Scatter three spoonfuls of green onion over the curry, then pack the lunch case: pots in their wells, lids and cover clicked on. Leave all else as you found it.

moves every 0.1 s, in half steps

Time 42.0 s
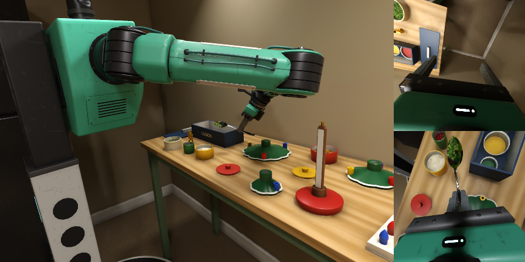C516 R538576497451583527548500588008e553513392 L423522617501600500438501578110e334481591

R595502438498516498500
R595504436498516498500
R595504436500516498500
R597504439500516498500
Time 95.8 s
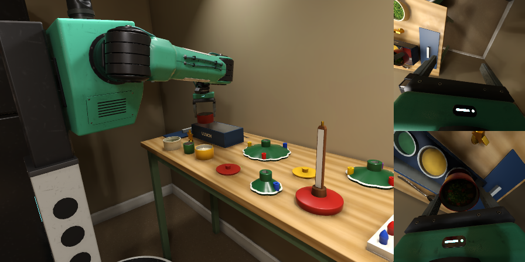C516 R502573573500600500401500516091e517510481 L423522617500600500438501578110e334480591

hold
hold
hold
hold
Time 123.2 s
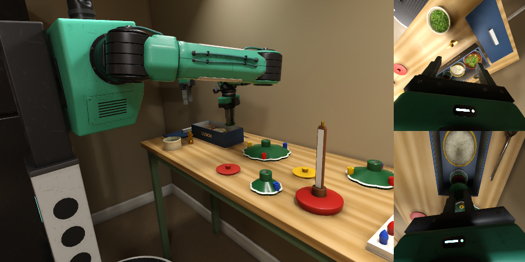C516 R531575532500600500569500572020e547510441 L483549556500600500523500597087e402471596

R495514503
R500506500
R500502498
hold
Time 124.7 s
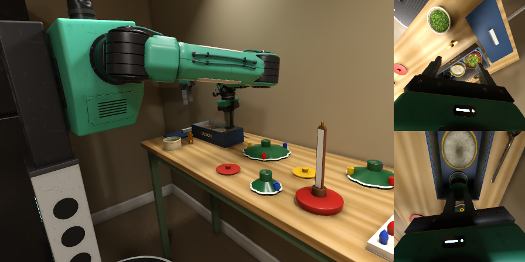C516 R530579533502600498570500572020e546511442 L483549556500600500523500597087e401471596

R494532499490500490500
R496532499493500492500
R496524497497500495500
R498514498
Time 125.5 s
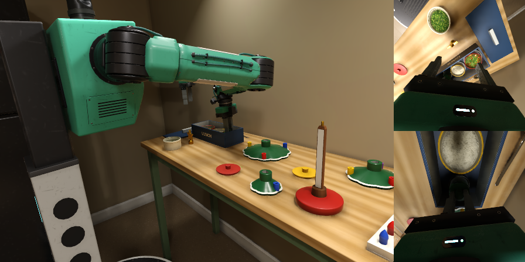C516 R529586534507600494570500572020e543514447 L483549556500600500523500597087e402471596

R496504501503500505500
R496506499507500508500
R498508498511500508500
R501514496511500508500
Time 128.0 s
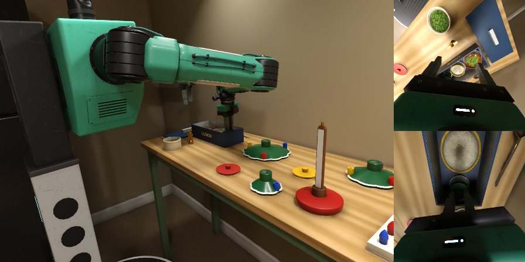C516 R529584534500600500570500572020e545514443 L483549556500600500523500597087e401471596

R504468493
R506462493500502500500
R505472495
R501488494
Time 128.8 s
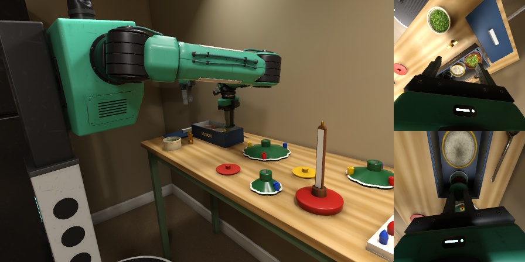C516 R531577533500600500570500571020e547511441 L483549556500600500523500597087e401471596

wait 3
R496504499498500498500
R495512503495500495500
R493524505493500492500
R493534505491500492500
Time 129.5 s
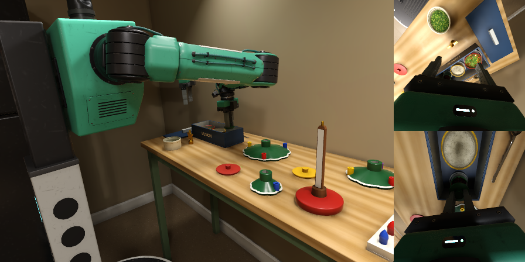C516 R530580534503600497570500571020e545512444 L483549556500600500523500597087e402471596

R496530501493500492500
R498522500
R501514496
R501510496500500500500
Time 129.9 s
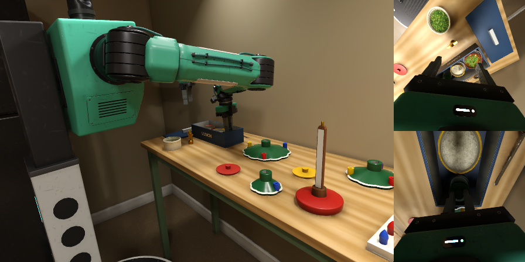C516 R529585534506600494570500571020e544514447 L483549556500600500523500597087e402471596

R498506500
hold
R496502501
R496504501
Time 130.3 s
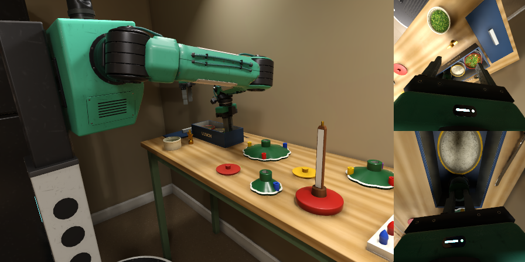C516 R529586534506600493570500571020e543514447 L483549556500600500523500597087e402471596

R496506501504500503500
R496506501509500506500
R498510500511500508500
R500514498510500510500
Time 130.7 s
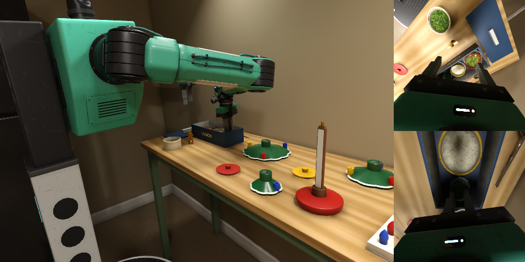C516 R529586535503600497570500571020e544515446 L483549556500600500523500597087e402471596

R501524496
R501536496
R500546498
R500554498
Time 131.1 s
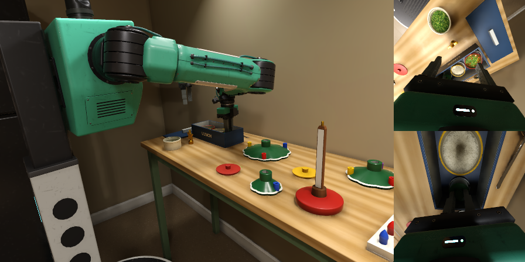C516 R529588535500600499570500571021e544517444 L483549556500600500523500597087e402471596

R501546496
R501544496
R501536496
R501526496
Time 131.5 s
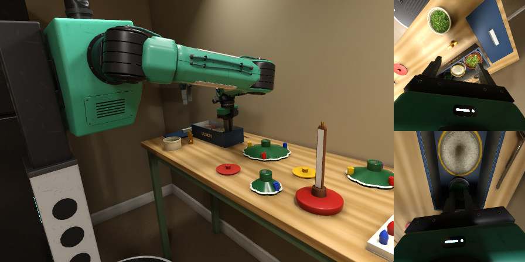C516 R529588535500600500570500571021e544517444 L483549556500600500523500597087e402471596

R501510496
R501494496
R499482496
R497474495
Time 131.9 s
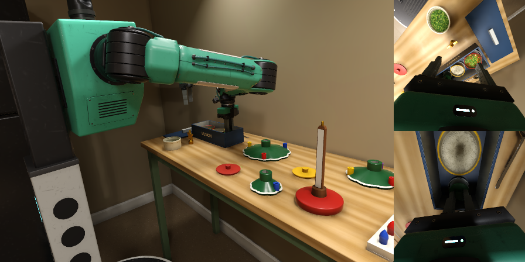C516 R529587535500600499570501571020e545516444 L484549557500600500523500597087e402471596

R497478495
hold
hold
hold
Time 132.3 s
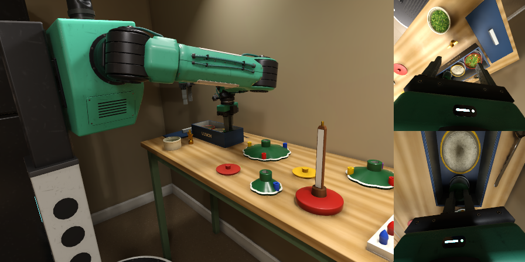C516 R529584534500600500570500571020e545515443 L483549556500600500523500597087e401471596

hold
hold
hold
R498506498 L491498506
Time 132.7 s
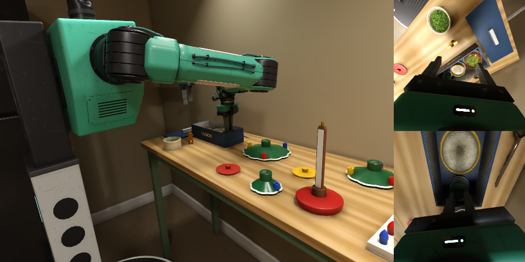C516 R529584534500600500570500571020e545515443 L483549556500600500523500597087e401471596

R498512498 L481500521
R498516498 L465500542
R498516500500500500510 L449500557e436508513
R498510498500500500506 L443498566e428508512
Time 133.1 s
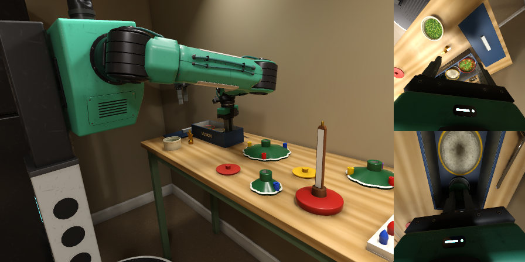C516 R529588534500600500570500571028e544516444 L475549566500600500523500597087e392472598

R498500498 L446498562e430510510
R500486498 L460498547e450510506
R501468496502500500517 L473498529
R506448489502498500500 L487498512
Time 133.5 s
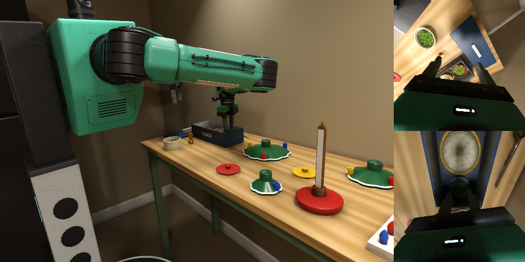C516 R529585534500600500570500571036e545515443 L468549575500600500523500597087e380474599

R511440476500494500500
R522456452500484500500
R536484426500474500500 L500498498
R547502410500468500500
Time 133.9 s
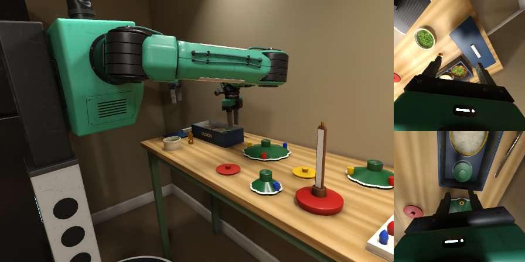C516 R535577523500600500559500580044e550510433 L467549576500600500523500597087e379474599

R551506402500466500500
R550508400500466500500
R550508398500466500500
R551508400498466500500
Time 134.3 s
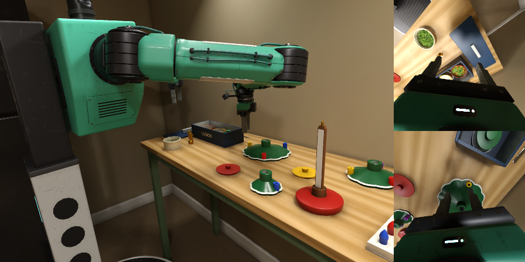C516 R546579502500600500537500593044e554509413 L468549576500600500523500597087e379474599

R551508400498466500500e505488409
R551508402500464500500e500486410
R551506400500464500500
R550508400500466500500
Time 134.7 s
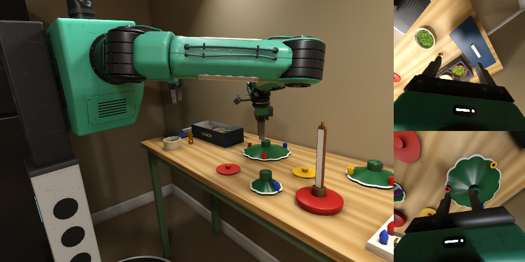C516 R557580482500600500512500599044e554507392 L468549576500600500523500597087e379474599

R550508400498466500500 L498498498
R551508402498466500500
R551506402500466500500
R551508402500464500500
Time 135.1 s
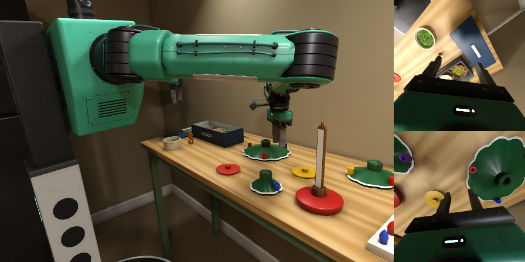C516 R568582461499600500488500599044e550505374 L468549576500600500523500597087e379474599

R549510402500464498500
R548512406500466498500
R543510413498470500500e480488451
R532508437498478500500
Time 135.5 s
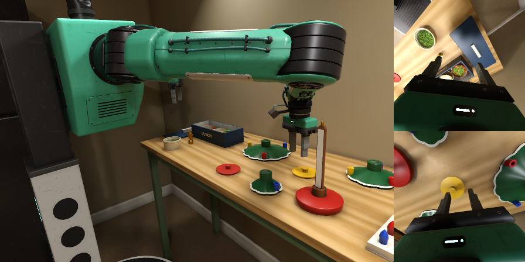C516 R576585444500600500467500594044e545504360 L468549575500600500523500597087e379474599

R520504461500486500500
R508500481
hold
R498498500498500498500
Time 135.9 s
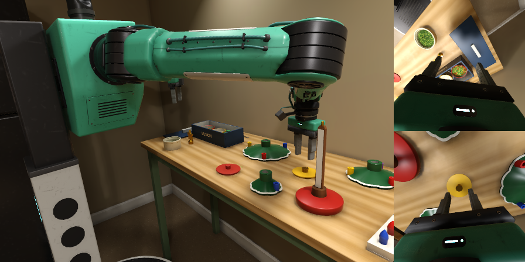C516 R579585439499600500461500592044e543503357 L468549576500600500523500597087e379474599

hold
hold
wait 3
R496498501
hold
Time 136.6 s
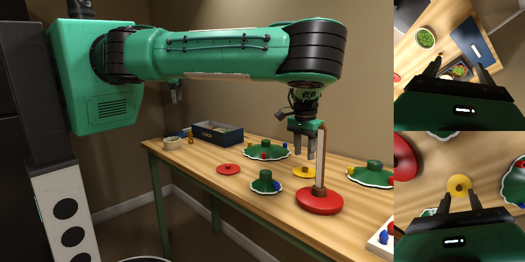C516 R579586439500600500461500592044e543503357 L468549575500600500523500597087e379474599

hold
hold
R504508501
R508522502502500500500
R508546502
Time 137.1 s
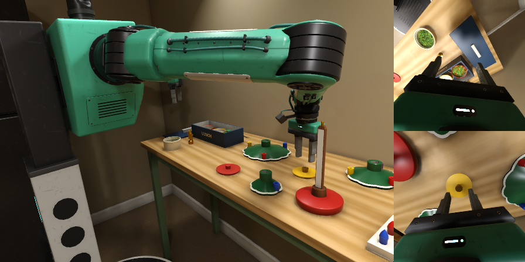C516 R581589439500600500461500592044e544504358 L468549576500600500523500597087e379474599

R502562500
R498556498
R498538498
R498516500
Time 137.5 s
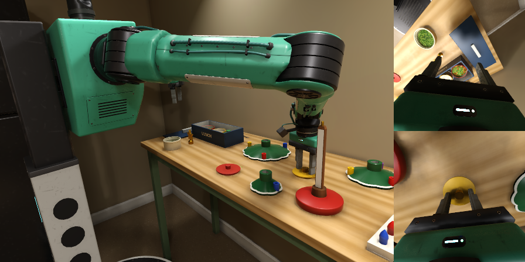C516 R581599439500600500461500592044e545508361 L468549575500600500523500597087e379474599

hold
R498502500
R498502500500500500460
R498502500500500500460
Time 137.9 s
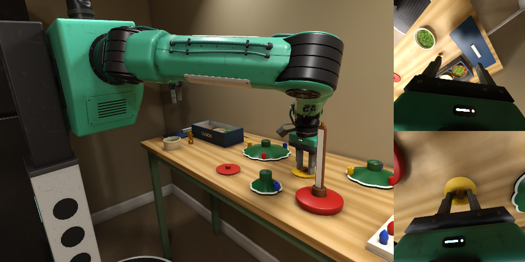C516 R581599439500600500461500592029e545508361 L468549576500600500523500597087e379474599

R498502500500500500461
hold
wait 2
R495486503
R491468512
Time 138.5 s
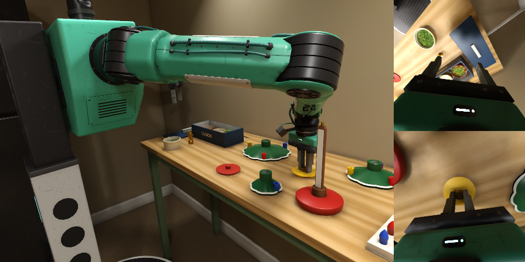C516 R581599440500600500461500592020e545508361 L468549576500600500523500597087e379474599

R478446536502498500500
R463434560
R453432580500496500500e521484545
R449442587e526484561
